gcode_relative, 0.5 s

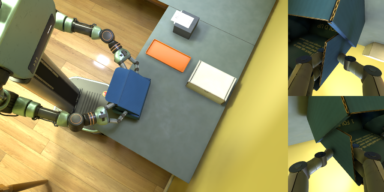R 431 -101 119, 78 53 -34, -44 84 30, 12, tips 0 -14 145, 12 14 147, -12 17 146. L 436 99 119, 76 -56 -34, 48 83 -30, 0, tips 0 11 144, 12 -5 145, -12 -7 147. Base. Camera 594 -303 1198, -8 27 -96, 97 25 -1

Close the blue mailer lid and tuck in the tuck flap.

T1 G91 G1 X0.0 Y0.0 Z0.0 A0.0 B0.0 C0.0 S74.1
T1 M100 (thumb) 0.0 -18.1 0.0
T1 M100 (index) 0.0 17.3 -0.9
T1 M100 (middle) 0.0 33.3 -3.3
